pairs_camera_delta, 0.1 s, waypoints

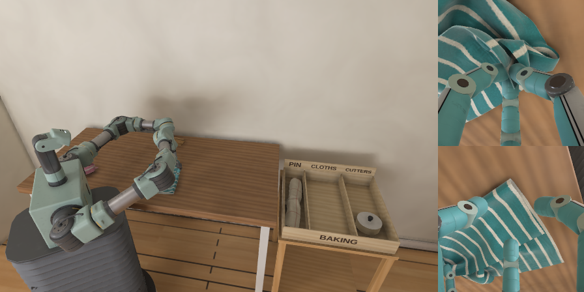R -252 158 1425, 2 83 55, -94 20 -27, 52, tips 0 -34 147, 30 17 147, -30 17 146. L -280 87 1643, 2 83 55, 17 -55 82, 0, tips 0 6 147, 6 -6 148, -8 -5 148. Base. Camera 1880, -2 -83 -55

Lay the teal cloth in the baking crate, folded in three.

R: position x=+0 y=+0 z=-1 grip=-1 thumb thumb_x=+0 thumb_y=+1 thumb_z=-1 index index_x=+0 index_y=+1 index_z=+0 middle middle_x=+0 middle_y=+0 middle_z=+0 | L: position x=+4 y=-30 z=-6 rotation rx=-0.4 ry=-10.3 rz=-6.8 grip=+13 thumb thumb_x=+0 thumb_y=-18 thumb_z=-11 index index_x=-21 index_y=+15 index_z=-16 middle middle_x=+22 middle_y=+13 middle_z=-16 | base forward=+0 left=+0 turn_left=+0.0
